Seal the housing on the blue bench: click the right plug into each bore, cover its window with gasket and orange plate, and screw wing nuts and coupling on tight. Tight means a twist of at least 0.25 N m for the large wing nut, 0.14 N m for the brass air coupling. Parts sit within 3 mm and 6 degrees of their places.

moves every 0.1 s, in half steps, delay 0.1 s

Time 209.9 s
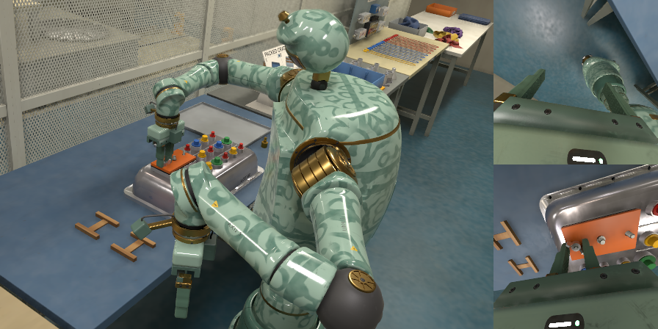C528 R464677564500600500562500579025e499621628 L493656416500600500500500600110e550612373

R502500498500524500500
R500498500500496500500
hold
hold
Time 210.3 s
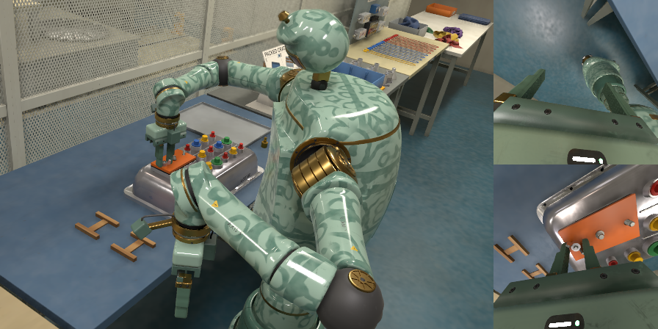C528 R464677564500600500568500574025e499622628 L493656416500600500500500600110e550612373

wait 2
R500498500500500500516
hold
R500496500
R500490500
R500468500
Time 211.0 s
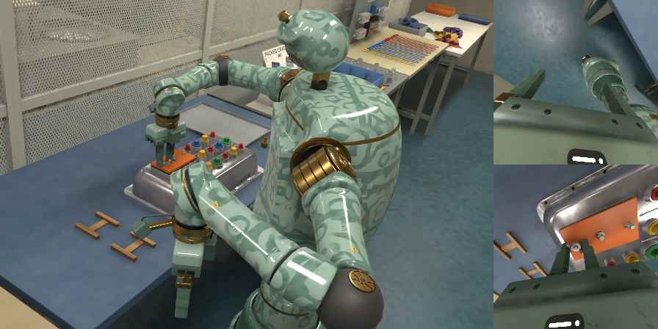C528 R464676564500600500567500574040e499621628 L493656416500600500500500600110e550612373

R500450504500502500494
R496448530500510500500
R491464562500520500500
R483488588500528500500
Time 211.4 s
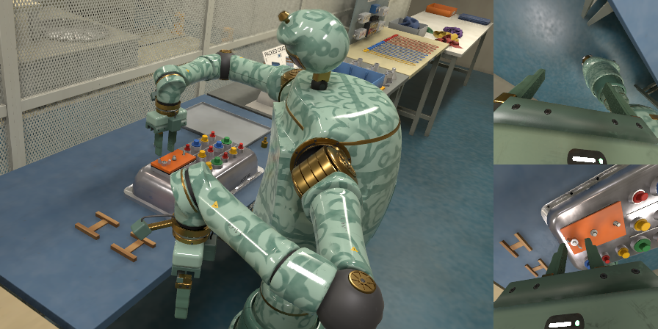C528 R463666570499600500573500569034e502616631 L493656416500600500500500600110e550612373

R481508604500534498500
R481522608500534500500
R479526608502534500500
R481530606502534500500
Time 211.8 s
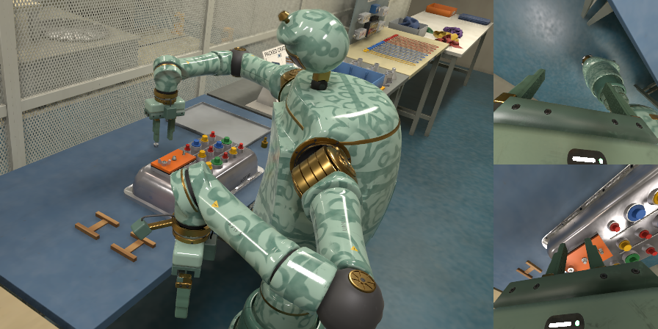C528 R458670592500600500587500549034e513616639 L493656416500600500500500600110e550612373

R481534602502536500500
R481540604502536502500
R479542604502534502500
R481542604502534502500
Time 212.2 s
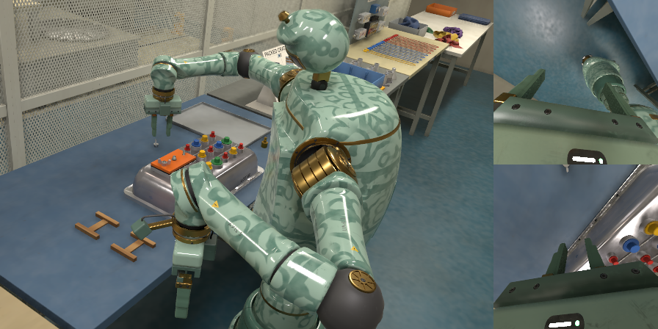C528 R454678614500600500597500525034e520618643 L493656416500600500500500600110e550612373

R481540602502534502500
R481540602502534500500
R481542600500534500500
R483546586502530502500
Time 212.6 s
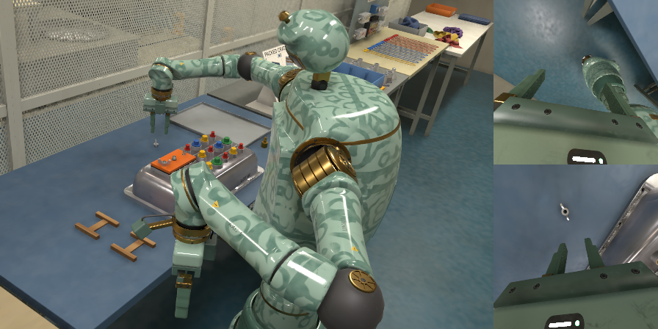C528 R450687636501600499600499500034e521621643 L493656416500600500500500600110e550612373

R487548568502524502500
R490548538502514502500
R496544514
R498528500
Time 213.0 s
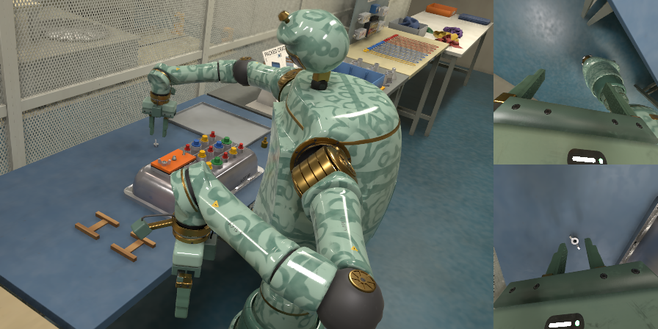C528 R448697645500600500599500488034e518625641 L493656416500600500500500600110e550612373

hold
R500500500
hold
hold
R500502496500502500500
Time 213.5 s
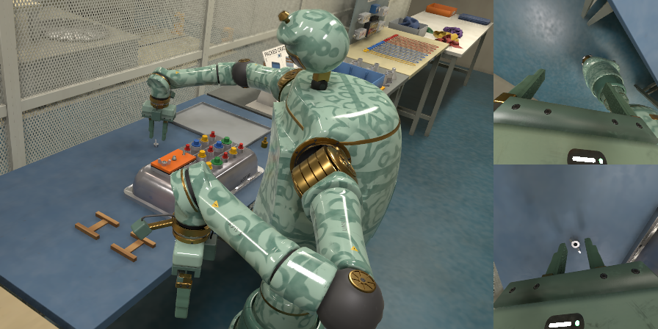C528 R447698645500600500599500489034e518625640 L493656416500600500500500600110e550612373

R498506492
R496508490500504500500
R498508492
R498508494500504500500
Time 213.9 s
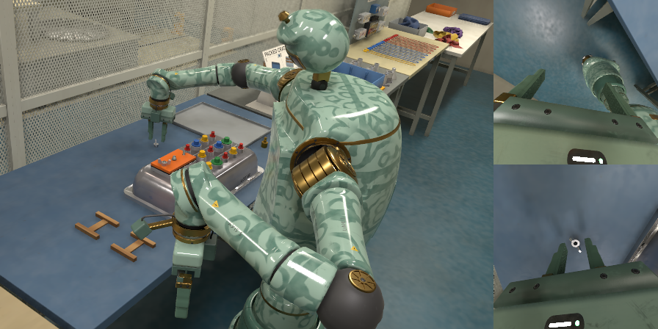C528 R447699644500600500599500486034e517626640 L493656416500600500500500600110e550612373

R498508496
R500510498
R500512498
R500512500
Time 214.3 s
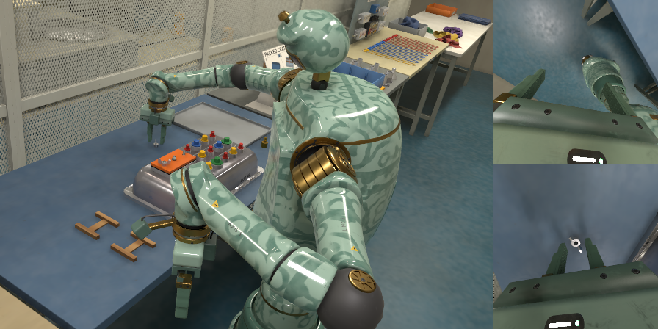C528 R447702643500600500599500485034e517627639 L493656416500600500500500600110e550612373

R502510500
R502510500
R502510500
R500510500
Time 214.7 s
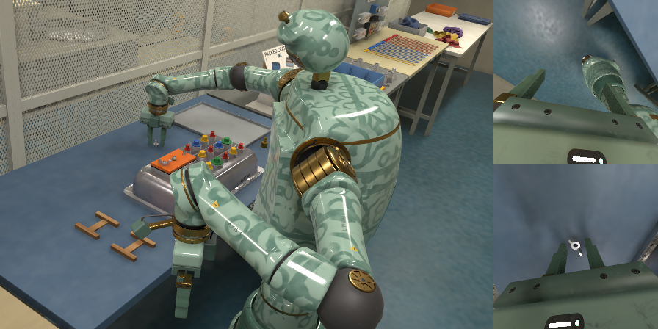C528 R447704643500600500599500485034e516628639 L493656416500600500500500600110e550612373

R500510500
R500512500
R500500500
hold
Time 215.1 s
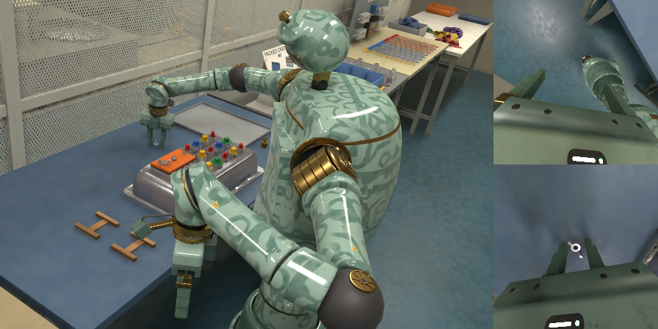C528 R447705643499600500599501485034e516629638 L493656416500600500500500600110e550612373

hold
hold
hold
hold
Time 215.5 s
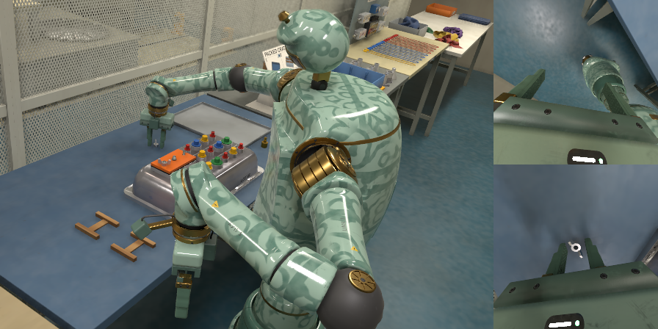C528 R446705643500600500599500485034e516629638 L493656416500600500500500600110e550612373

R502500500500500500475
hold
R502498500
hold
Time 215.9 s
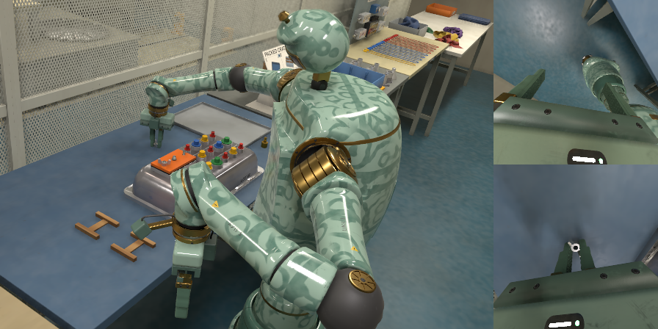C528 R447705643500600500599500485015e516629639 L493656416500600500500500600110e550612373

hold
R500498500500500500494
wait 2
R500474500
R502448496500498500500
R508430484500492500500
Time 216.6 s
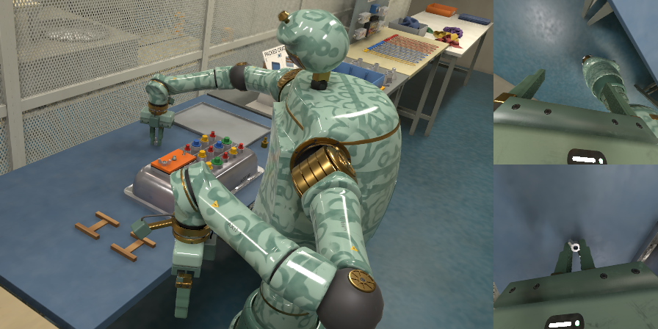C528 R447700643500600500599500486015e517626640 L493656416500600500500500600110e550612373

R516426468500482498500
R527434444498470498500
R537442426498458498500
R543448416498454498500
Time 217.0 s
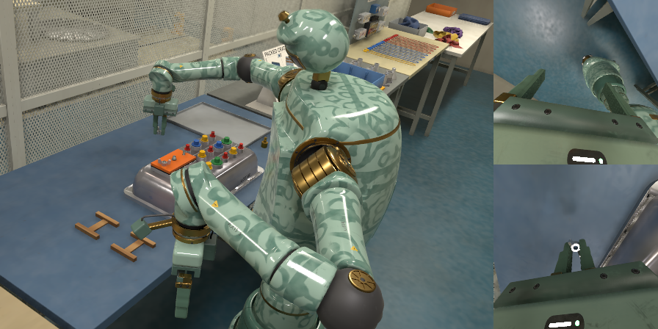C528 R451687634500600500600500502015e521621643 L493656416500600500500500600110e550612373

R543448414498452498500
R543448414498452498500
R543448414498452498500
R543454412498454498500
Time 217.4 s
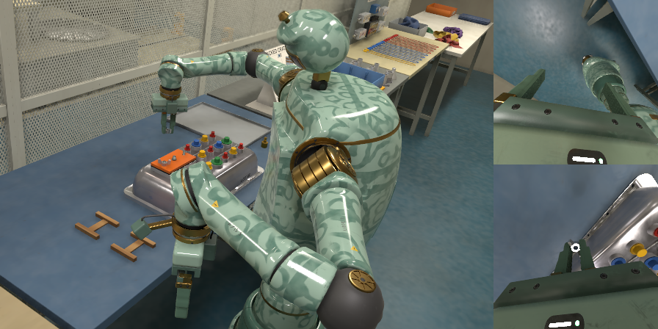C528 R461675615500600501592500539015e527616646 L493656416500600500500500600110e550612373

R545458408498452498500
R547470406498452498500
R547480406498452500500
R545492410498454500500
